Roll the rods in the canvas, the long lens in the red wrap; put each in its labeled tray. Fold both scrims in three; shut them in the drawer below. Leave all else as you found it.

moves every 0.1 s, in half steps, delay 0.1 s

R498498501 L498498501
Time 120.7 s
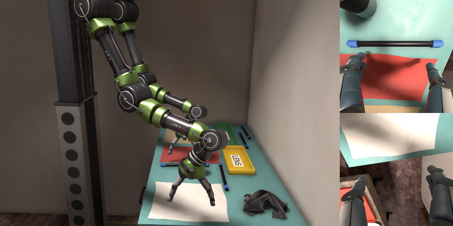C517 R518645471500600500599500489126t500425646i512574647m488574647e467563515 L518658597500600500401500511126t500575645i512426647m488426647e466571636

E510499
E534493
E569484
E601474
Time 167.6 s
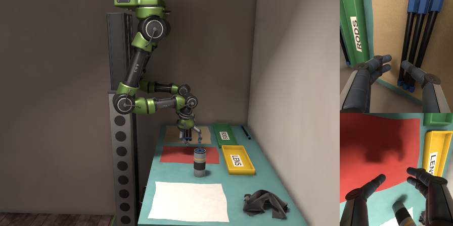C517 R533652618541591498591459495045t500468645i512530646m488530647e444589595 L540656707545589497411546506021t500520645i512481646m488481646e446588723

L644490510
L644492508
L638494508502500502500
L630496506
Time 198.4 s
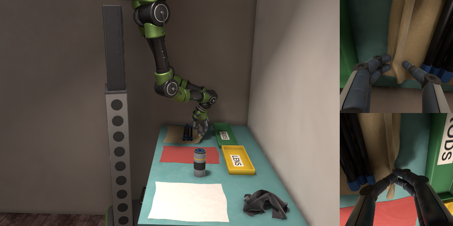C517 R551661679514599499599486494000t500492646i512503647m488503646e496577628 L555669729502600500400502506020t500520645i512482646m488483647e496572726

Lt500495500i500505500m500506500
L494504500t500495500i500505500m500506500
Lt500495500i500505500m500506500
L494502500t500495500i500505500m500506500
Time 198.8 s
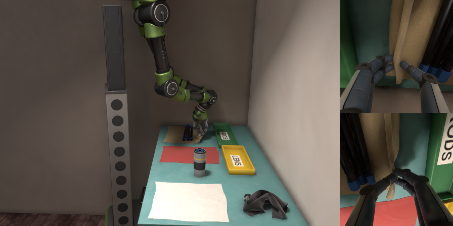C517 R551661679514599499599486494000t500492646i512503647m488503646e496577628 L555669729502600500400502506009t500514645i512488646m488489647e495572726

Lt500495500i500505500m500505500
L496504500t500495500i500505500m500505500
Lt500495500i500505500m500506500
Lt500495500i500505500m500505500
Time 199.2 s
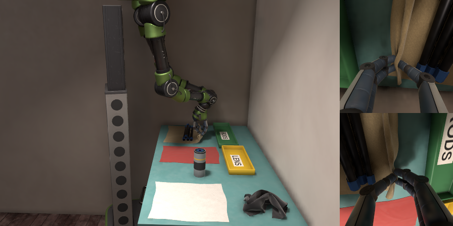C517 R551661679514599499599486494000t500492646i512503647m488503646e496577628 L554669729502600500400502506000t500510646i512493647m488495647e494573726

L498504499t500501500i500505500m500505500
L498504499t500500499i500506499
Lt500494498i500504498m500505498
Lt500484493i500510495m500511494
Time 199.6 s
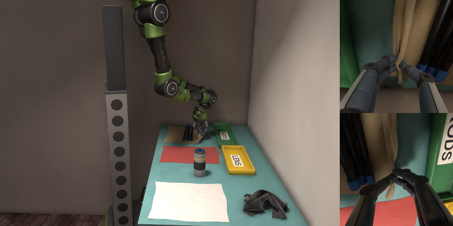C517 R551661679514599499599486494000t500492646i512503647m488503646e496577628 L555669729502600500400502506000t500511646i512496647m488497647e494573726

Lt500476488i500515491m500517490
Lt500475486i500517490m500519489
hold
L498502499
hold
R498498499 L498500499
R496494498501500498500 L496496500
R492488499 L496490500499500497500
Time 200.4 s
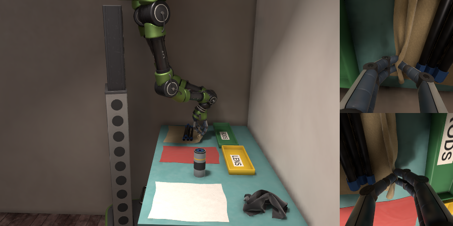C517 R551661680514599499599486494000t500492646i512503647m488503646e496577628 L554669729502600500400502506000t500509645i512497646m488497647e494573726

R487482501502500496500 L493480501499500493500i500516492
R480474502500500496500 L489472500499500491500m500518490
R473472502499500493500 L485468500500500489500
R470472500499500491500 L482468501498500488500
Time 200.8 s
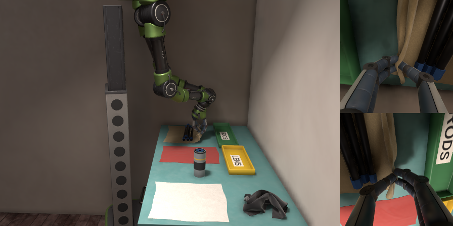C517 R549658680516599499599484494000t500492646i512503647m488503646e492578626 L554666730506600500400506506000t500509645i512497646m488497647e487575726

R467476501500500489500 L480468502499500487500
R465478501500500489500 L476470501499500487500
R465482501500500489500 L471474501499500487500
R463484500500500489500 L470478500499500487500
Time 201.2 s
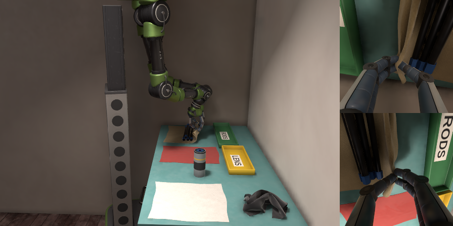C517 R544654680522598499597478494000t500492646i512503647m488503646e486579621 L550661730513599499401513506000t500509645i512497646m488497647e477578726

R461488501500500489500 L467480501500500485500
R461488501500500489500 L465482501500500485500
R458494502499500491500 L462486502500500485500
R459498500499500491500 L462490502499500487500
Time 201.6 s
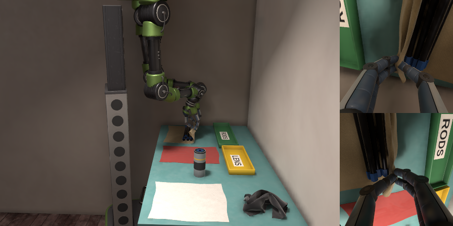C517 R538652680528596499596472494000t500492646i512503647m488503646e481579617 L545658730521598499402521506000t500509645i512497646m488497647e465579726

R461504501499500491500 L462494502499500487500
R461506501499500491500 L462496502499500487500
R461510501499500493500 L461498501499500487500
R461512501499500493500 L460498503499500487500
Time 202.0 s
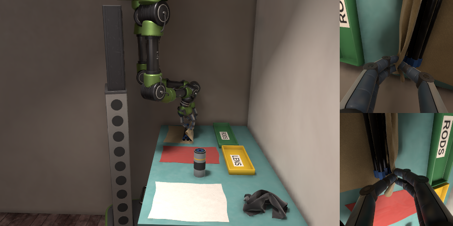C517 R531653681533595498594467494000t500492646i512503647m488503646e478579613 L539657730529596498404529506000t500509645i512497646m488497647e455579725

R462516502500500494500 L460500503500500489500
R465516501500500494500 L462502502500500489500
R471516501500500494500 L470504500499500491500
R478512500 L477502499
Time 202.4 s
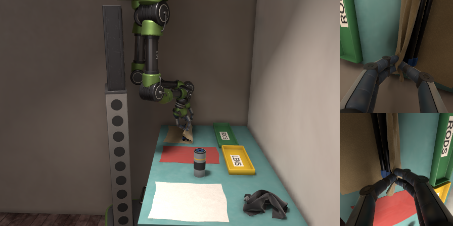C517 R525655681536593498593464494000t500492646i512503647m488503646e477579610 L533657731535594498407535506000t500509645i512497646m488497647e446578724

L485502500t500477487
R494502500 L494500500501500498500
hold
hold
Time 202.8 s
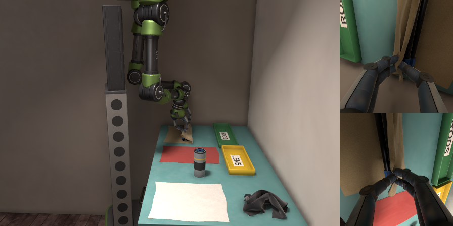C517 R524656681537593498592462494000t500492646i512503647m488503646e477579609 L531657731537593497407537506000t500509645i512497646m488497647e444578724

hold
R496500500 L496498500
R493500501501500498500 L491498501499500497500
R487500501500498496500 L487498501500500496500
R483500499500498494500 L480498500500500494500
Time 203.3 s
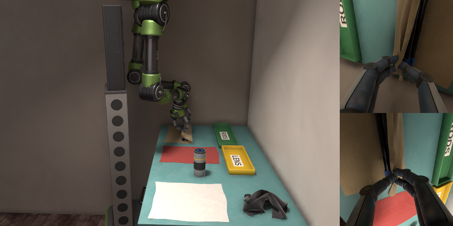C517 R523657681538593498592462494000t500492646i512503647m488503646e477579608 L531657731538593497408538506000t500509645i512497646m488497647e442577724

R480500500499498491500 L478498502501500492500
R480500500501500492500 L478498502501500492500
R480500500501500492500 L478498502499500491500
R478502500500500494500 L478498500499498491500
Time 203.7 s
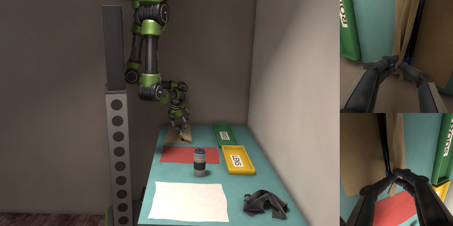C517 R520657682542591498591458495000t500492646i512503647m488503646e476578606 L527657731542591498409542506000t500509645i512497646m488497647e437576723

R480502500499500493500 L478500500
R480502500499500493500 L478500500500500494500
R480502500500500494500 L478502502500500494500
R480502500500500494500 L478500502499500491500
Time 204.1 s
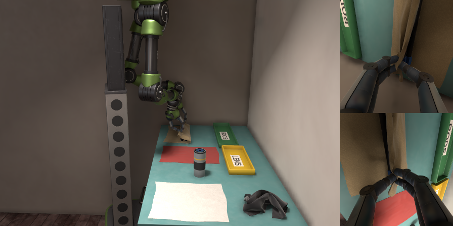C517 R517657682546589497589454495000t500492646i512503647m488503646e477578604 L524657731545589497411545505000t500509645i512497646m488497647e432575722

R478504500500500494500 L476502501
R480504500500500494500 L478502500499500493500
R483504499500500496500 L482504501500500494500
R489502500 L487502501
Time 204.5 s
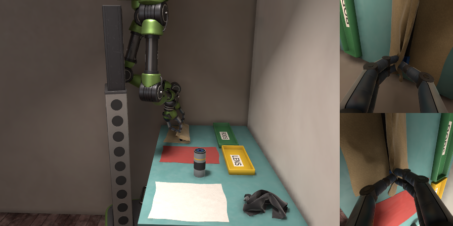C517 R514658682549587498587451495000t500492646i512503647m488503646e477578603 L520657732549587497413549505000t500509645i512497646m488497647e427573721

R494500500499500497500
hold
hold
hold
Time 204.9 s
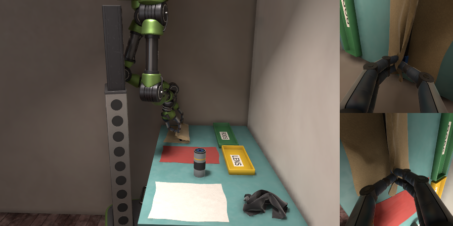C517 R513658682550586497586450495000t500492646i512503647m488503646e477578603 L519658732550587497414550505000t500509645i512497646m488497647e426572721

hold
hold
R500500500
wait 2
R498502499501500498500 L496500498499500497500
R496506498500500496500 L494502500
R492510499499500493500 L489506500499502493500
R489514500500500489500 L489508500499502491500
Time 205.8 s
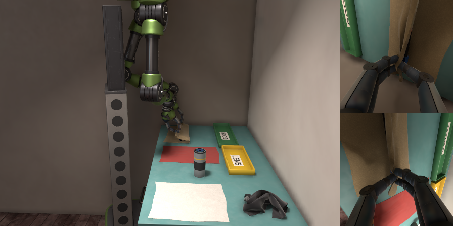C517 R513658682551586497586449495000t500492646i512503647m488503646e478578603 L519658732551586497414551505000t500509645i512497646m488497647e425572720

R489516500500500489500 L487510501500502489500
R492518499501500487500 L487512501499500487500
R494518500498500488500 L487512499499500487500
R498518499498500488500 L489514500499500487500
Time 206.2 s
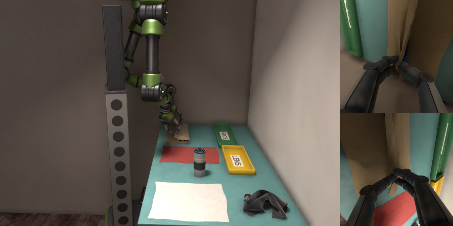C517 R512661682557582497582443495000t500492646i512503647m488503646e479578603 L517660732556582496418557505000t500509645i512497646m488497647e422570718

R498520499498500488500 L489514500499500487500
R498520499500500489500 L491516501500500489500
R498516499499500491500 L496512500500500489500
R498512499500500494500 L496510498
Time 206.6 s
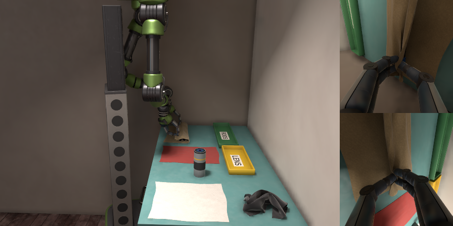C517 R511664682562578496578438496000t500492646i512503647m488503646e480578604 L516662732562578496422562505000t500509645i512497646m488497647e419569716

L498506499500500496500
hold
hold
L500500500
